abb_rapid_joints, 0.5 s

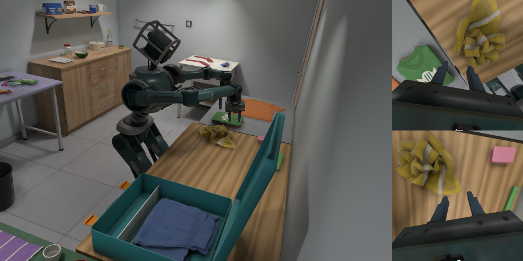R joints 101 2 -96 61 -74 78 -52, 541 69 964, 7 21 -97, 93 33 14, 44. L joints 85 63 -72 115 -87 95 7, 426 257 956, 10 -10 -99, -71 -71 0, 45. Torso joints 323. Base. Camera 809 -1490 1646, -27 85 -45, 93 35 9
T_ROB_R: MoveAbsJ [101.5,2.2,-95.8,61.4,-74.2,78.4,-51.9], vmax, fine, tool0;
T_ROB_R: g_MoveTo 44.3;
T_ROB_L: MoveAbsJ [85.4,62.6,-72.3,114.6,-87.2,95.0,7.0], vmax, fine, tool0;
T_ROB_L: g_MoveTo 44.8;
Set_torso [323.3];
Set_base [0.0,0.0,0.0];

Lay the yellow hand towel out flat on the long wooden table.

T_ROB_R: MoveAbsJ [98.6,0.8,-97.3,58.9,-75.5,76.9,-52.8], vmax, fine, tool0;
T_ROB_R: g_MoveTo 41.3;
T_ROB_L: MoveAbsJ [82.9,62.6,-73.4,113.6,-88.6,92.7,7.2], vmax, fine, tool0;
T_ROB_L: g_MoveTo 36.8;
Set_base [-0.1,0.1,0.0];
